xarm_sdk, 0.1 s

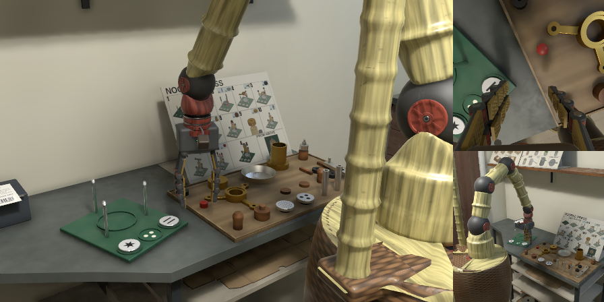R 509 210 877, 0 0 -100, -16 -99 0, 66. Base. Camera -429 566 1372, 85 -39 -35, -41 -91 1
arm.set_servo_cartesian([508.8, 210.3, 876.8, -179.8, 0.2, -9.4])
arm.set_gripper_position(423)
base.move(0.0, 0.0, 0.0)

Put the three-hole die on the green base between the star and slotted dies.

arm.set_servo_cartesian([504.2, 141.7, 884.3, -180.3, 0.1, -18.4])
